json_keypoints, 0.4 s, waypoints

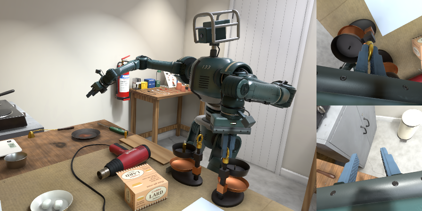R 636 -411 1070, 49 -56 -67, -75 -66 1, 45. L 436 574 1078, 0 0 -100, 88 -47 0, 7. Base. Camera 947 1052 1394, -46 -85 -25, -88 47 5
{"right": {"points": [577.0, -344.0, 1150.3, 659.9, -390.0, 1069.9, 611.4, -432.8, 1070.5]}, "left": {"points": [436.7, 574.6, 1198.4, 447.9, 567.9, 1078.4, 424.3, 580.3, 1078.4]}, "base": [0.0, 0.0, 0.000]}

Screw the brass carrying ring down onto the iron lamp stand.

{"right": {"points": [576.6, -344.4, 1150.7, 659.8, -389.6, 1070.3, 611.7, -432.9, 1070.8]}, "left": {"points": [435.4, 575.5, 1198.1, 437.9, 565.8, 1078.1, 431.7, 584.8, 1078.2]}, "base": [-0.1, -0.1, 0.000]}
